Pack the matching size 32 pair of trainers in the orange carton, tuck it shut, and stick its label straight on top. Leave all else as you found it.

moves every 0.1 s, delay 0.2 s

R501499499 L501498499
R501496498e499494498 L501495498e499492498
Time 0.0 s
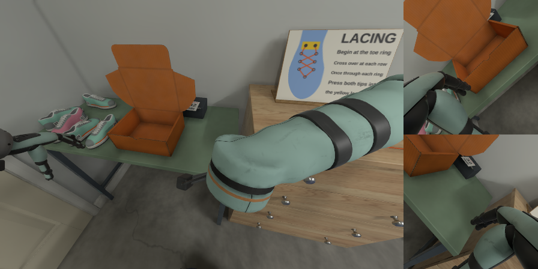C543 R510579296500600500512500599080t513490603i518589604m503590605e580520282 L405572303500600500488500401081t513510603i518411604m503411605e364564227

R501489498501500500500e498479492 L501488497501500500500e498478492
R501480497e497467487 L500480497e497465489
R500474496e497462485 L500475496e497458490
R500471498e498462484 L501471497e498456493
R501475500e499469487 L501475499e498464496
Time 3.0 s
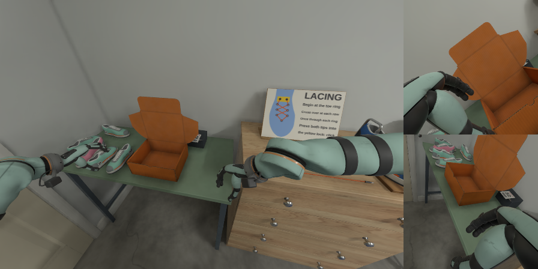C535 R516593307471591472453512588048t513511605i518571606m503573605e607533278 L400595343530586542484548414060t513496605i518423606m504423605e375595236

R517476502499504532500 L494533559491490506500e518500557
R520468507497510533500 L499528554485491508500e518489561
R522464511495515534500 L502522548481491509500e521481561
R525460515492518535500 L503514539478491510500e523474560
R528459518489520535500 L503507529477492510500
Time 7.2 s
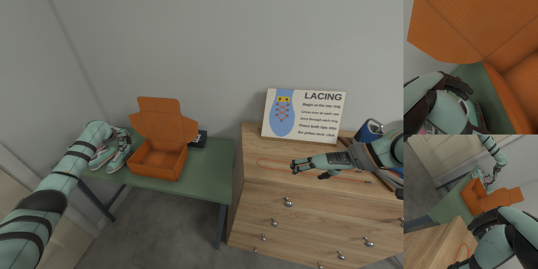C535 R578585316504595531404494529058t513504605i518575606m503575605e633551234 L396616385500600500503500400063t513498605i518423605m504423605e397586290

hold
B501502499
B502508498
B503516496
L497501500500500500500 B505524493
B508532491
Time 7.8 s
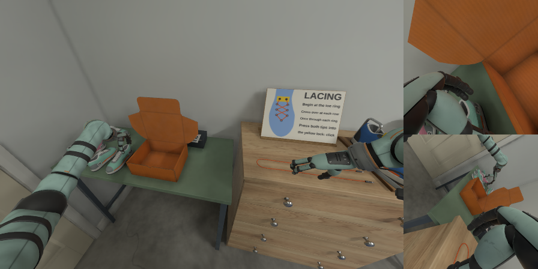C535 R578585316503595532404494528058t513504605i518575606m503575605e632551234 L396616385500600500503500400063t513498605i518423605m504423605e395586290

B510539489
B511545487
L499499499 B512551486
B514557484
B515561483
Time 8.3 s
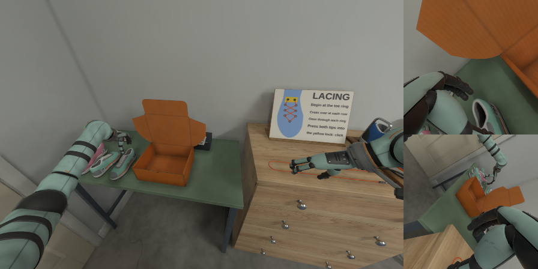C535 R578585316503595531404494528058t513504605i518575606m503575605e633552234 L396616385500600500503500400063t513498605i518423605m504423605e396586290

B516564482
B516566482
B516568481
B517568481
B517567481
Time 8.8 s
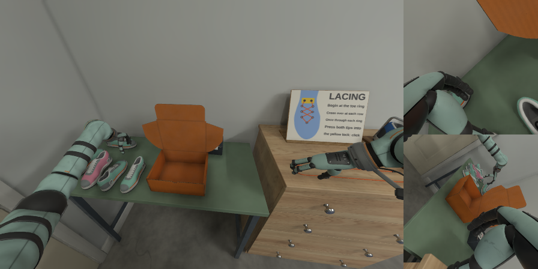C535 R578585316504595531404494528058t513504605i518575606m503575605e633551234 L396616385500600500503500400063t513498605i518423605m504423605e397586290

B516566481
B516563482
B515560484
B513556485
B512550486
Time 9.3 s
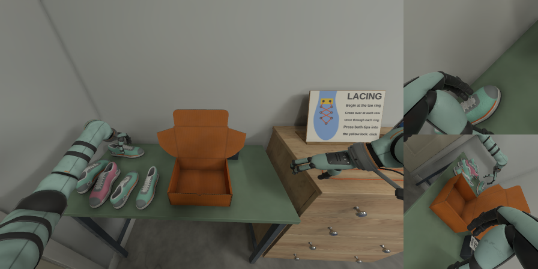C535 R578584316504595531404494529058t513504605i518575606m503575605e634551234 L396617385500600500503500400063t513498605i518423605m504423605e397586289

B511544487
B509537489
B507530492
B506523494
B504515496
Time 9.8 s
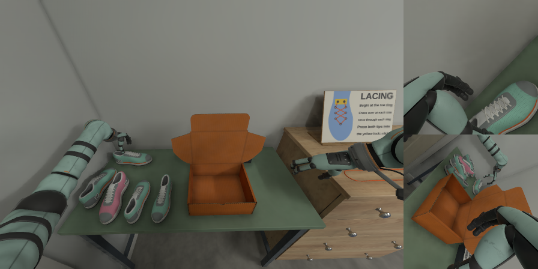C535 R579584316504595531404494529058t513504605i518575606m503575605e634551233 L397617385500600500503500400063t513498605i518423605m504423605e398586289

B501507498
hold
hold
hold
hold
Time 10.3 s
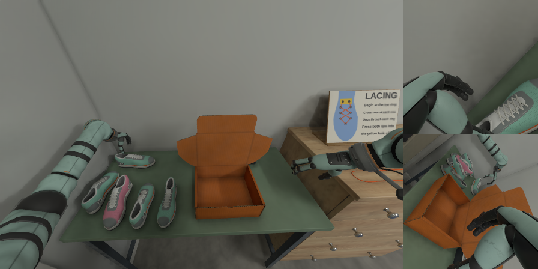C535 R579584316504595531404494529058t513504605i518575606m503575605e634551233 L397616384500600500503500400063t513498605i518423605m504423605e397586289

hold
hold
hold
hold
hold
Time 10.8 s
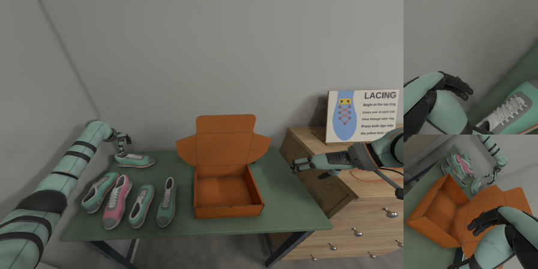C535 R578585316504595531404494529058t513504605i518575606m503575605e633551234 L396616385500600500503500400063t513498605i518423605m504423605e397586289

L502509502
L504520505500501500500
L503527504
L502530502501501500500
L501529500
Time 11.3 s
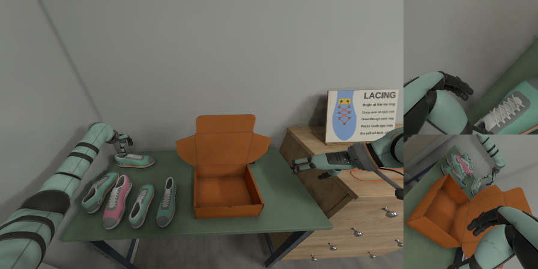C535 R578585316504595532404494529058t513504605i518575606m503575605e633551234 L397621386500600500502500400063t513498605i518423605m504423605e398587290

L500528499
L500524499
L500518499
L500509498
hold
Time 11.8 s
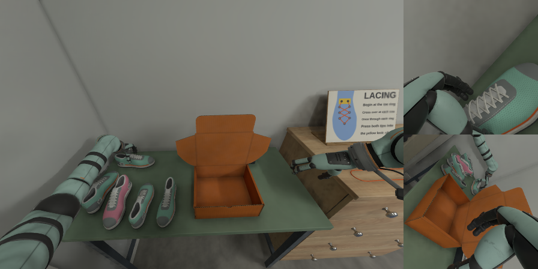C535 R578585316504595532404494529058t513504605i518575606m503575605e633551234 L398637387500600500501500400063t513498604i518423605m504423605e402591291

hold
hold
Lt500494500i500507500m500506500
Lt500489500i500513500m500511500
Lt500488500i500513500m500512500
Lt500501500i500513500m500512500
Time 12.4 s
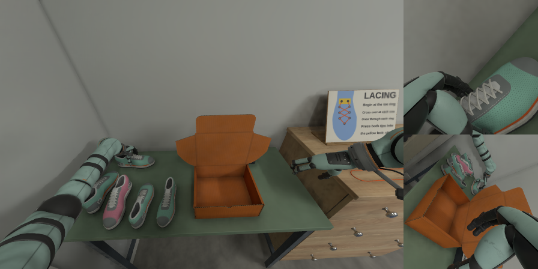C535 R578585316504595531404494529058t513504605i518575606m503575605e633551234 L398640387500600500502500400061t513497605i518424605m504424605e403592290

Lt500495500i500504500m500501500
L500498499t501479497i500512498m500503498
Lt503462491i499518496m500505498
Lt504460489i499522494m500509497
L500493499t504461488i499526493m500513497
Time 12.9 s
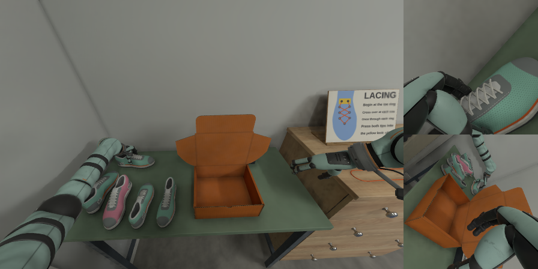C535 R578585316504595531404494529058t513504605i518575606m503575605e633551234 L398640387500600500502500400046t512493605i518434605m504435605e403592290

L500485499i499527493m500514496
L500474499499500500500
L499463499
L500457499
L501455498
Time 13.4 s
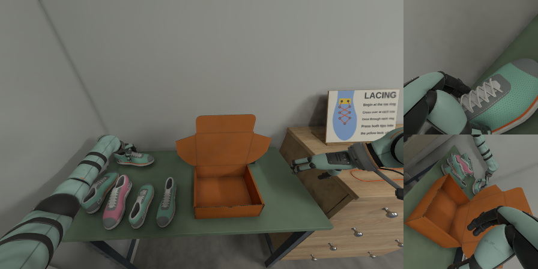C535 R578585316504595531404494529058t513504605i518575606m503575605e633551233 L398634387500600500501500400044t512490604i517433605m503435605e402591290

L505457494
L511460488
L521470477
L532483465
L539493458
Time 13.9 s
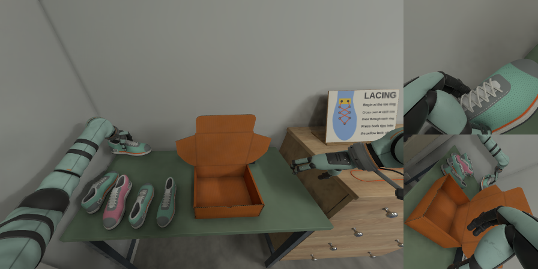C535 R578585316504595531404494529058t513504605i518575606m503575605e633551234 L400612385500600500502500400044t512490605i517433605m503435605e397585290

L541498455
L542499455499499499500
L542499456
L544500457499500499500
L547500460
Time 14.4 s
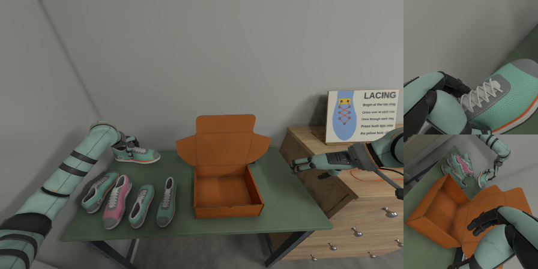C535 R578585316504595531404494528058t513504605i518575606m503575605e633551234 L420608363499600501503501400044t512490605i517433605m503435605e390593279

L550499465
L553499471e520507515
L556499478e529507522
L559499486e536505528
L560498493e542503530
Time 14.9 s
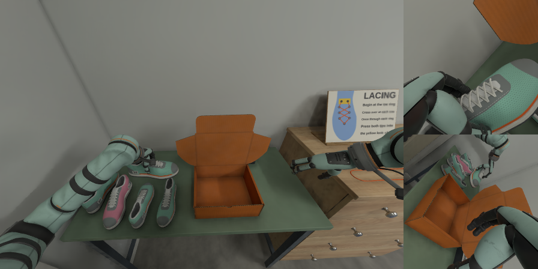C535 R578585316504595531404494529058t513504605i518575606m503575605e633551234 L446608344499600500503500400044t512490605i517433605m503435605e394597279

L559498499e547501529
L559498503500499499500e551499525
L559498506
L559497507
L558498507
